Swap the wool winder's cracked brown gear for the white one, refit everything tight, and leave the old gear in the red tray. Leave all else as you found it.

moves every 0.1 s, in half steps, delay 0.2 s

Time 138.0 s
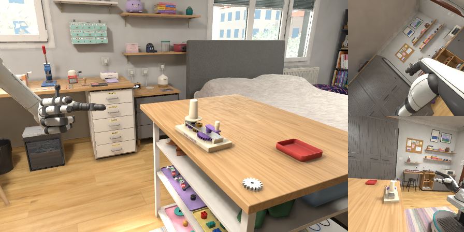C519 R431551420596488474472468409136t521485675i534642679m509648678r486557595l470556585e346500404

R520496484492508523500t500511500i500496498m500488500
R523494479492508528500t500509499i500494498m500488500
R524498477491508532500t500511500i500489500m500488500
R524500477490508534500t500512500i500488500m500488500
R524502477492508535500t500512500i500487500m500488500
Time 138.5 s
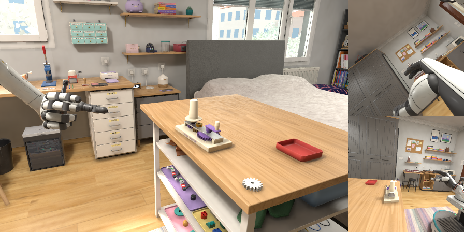C519 R436551416594507468474456414104t522504677i533629678m509627678r486557594l470556585e344497398

R522504476495506534500t500511500i500488500m500488500
R521508475495506534500t500510500i500488500m500488500
R518510476495504534500t500510500i500488500m500489500
R517512477496502536500t500509500i500495500m500495500
R515514476498500537500t500501500i500499500m501500500
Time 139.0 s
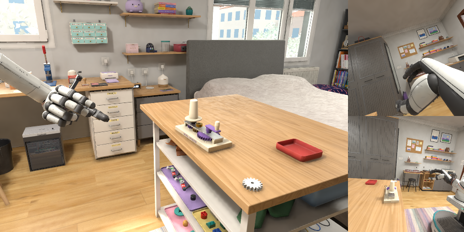C519 R442554409584538461488443419064t522522677i533608678m509607678r486557594l470556585e342495391

R513516480500500538500t501512498i500493499m500492498r500500498l500500498
R510518480500498538500t500501500i500497500m500498500r500499500l501500500
R509520482501496536500t500510499i500495499m500495499r500500499l501500500
R506522483503494535500t499498501i500502501m500503501r500500501l500500501
R506522487503494535500
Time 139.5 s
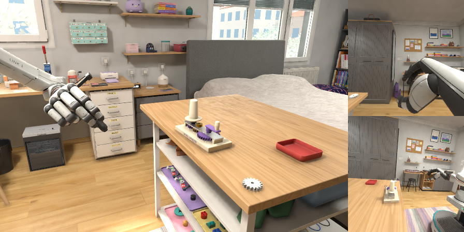C519 R444560405569562461507441419053t522529676i534603678m509603677r486557593l470556584e339493384

R504520491503492535500
R502522494506490535500t500498500
R499522494509488534500
R497522498510486533500
R496520502510484533500
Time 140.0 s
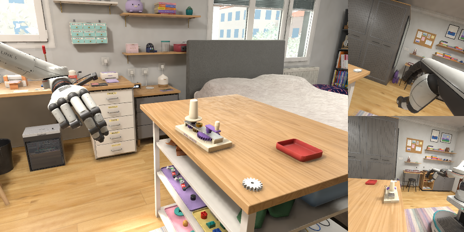C519 R444567403547583470532452418056t521528677i534605679m509605678r486557594l469556585e335492378

R496518507511484531500
R495516511515482529500
R494516513516480527500
R495512516516478527500
R494508520517478522500
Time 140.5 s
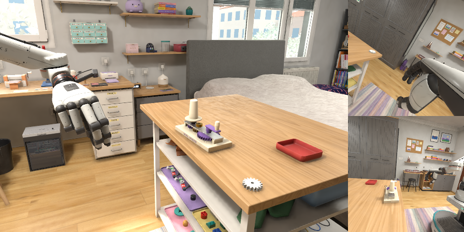C519 R442573407525596486556474422056t521528677i534605679m509605678r486557594l469556585e330491373

R494504525518478521500
R493502526519476519500
R496498528523474517500
R497494531525474513500
R500486533524474511500
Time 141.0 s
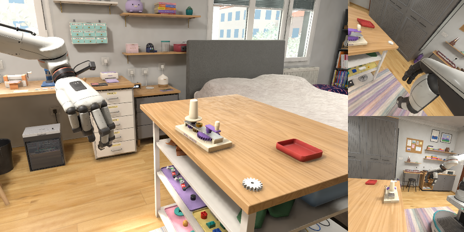C519 R440574415506600506576499435056t521528677i534605679m509605678r486557594l469556585e326491370

R502482534523472508500
R505478534526474505500
R506472535527474503500
R511464535527474498500
R514460533528476494500
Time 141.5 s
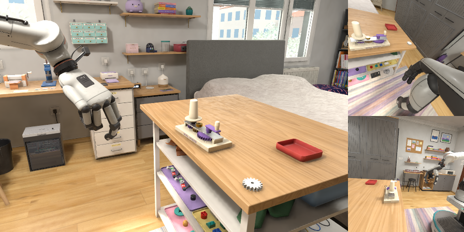C519 R441566428494595530590518461056t521528677i534605679m509605678r486557594l469556585e323491368

R518456531529478492500
R524452530530480491500
R530448524531482489500
R533444519530482486500
R536446511529486485500
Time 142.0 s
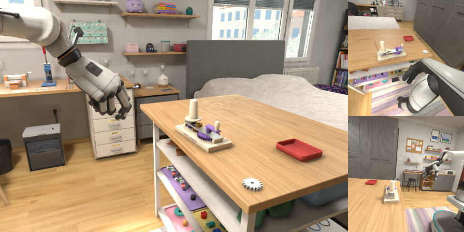C519 R447552437494585552597516485056t521528677i534605679m509605678r486557594l469556585e322491368

R537452505529490485500
R532462502522494488500
R521476501514498493500
R509488501509500496500
hold
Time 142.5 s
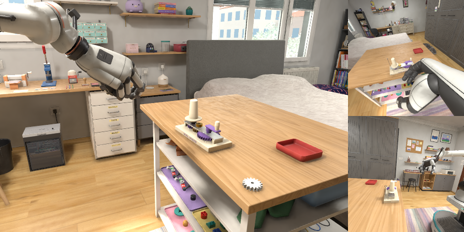C519 R456540439498575567600508495056t521528677i534605679m509605678r486557594l469556585e324491370

R500502500503500499500
hold
hold
hold
hold
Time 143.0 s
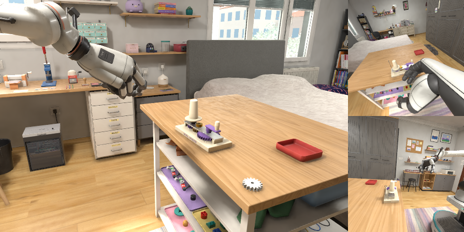C519 R456540439498574568600507495056t521528677i534605679m509605678r486557594l469556585e324491370

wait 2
R498502499
hold
R499502497
hold
R498502499
R492504505501498498500
R483508515503494499500
R471514527504490498500
R461518539507486497500
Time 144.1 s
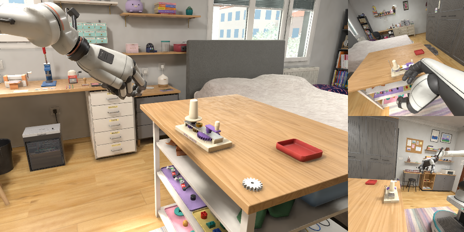C519 R454541441497573568600507497056t521528677i534605679m509605678r486557594l469556585e323491369

R451522547508482495500
R445526553509480494500
R445524553510482495500
R454522546509484496500
R464518534506486499500
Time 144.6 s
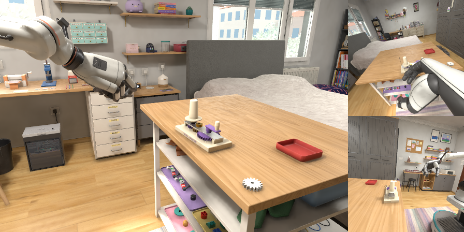C519 R442546452490569571599502511056t521528677i534605679m509605678r486557594l469556585e319492368

R475512524506490499500
R485506512
hold
hold
hold
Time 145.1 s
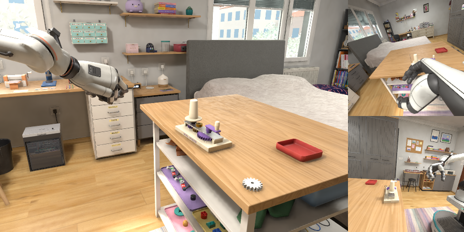C519 R435549460485566573598500520056t521528677i534605679m509605678r486557594l469556585e318492367

R500502500
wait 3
B503499500
B510496500
B520492500
B529488500
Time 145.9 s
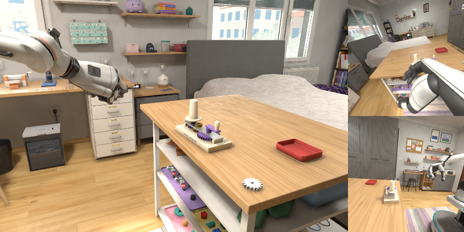C519 R436548460485566573598500520056t521528677i534605679m509605678r486557594l469556585e320492367

B538484500
R503502499500498500500 B546481500
B552479500
B556477500
B560476500
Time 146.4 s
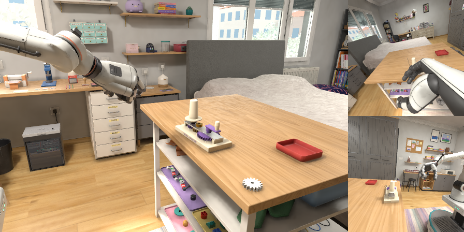C519 R457549462485566573598499520056t521528677i534605679m509605678r486557594l469556585e344492370

R501504498 B561476500
B561475500
B560475500
B557477500
B552479500
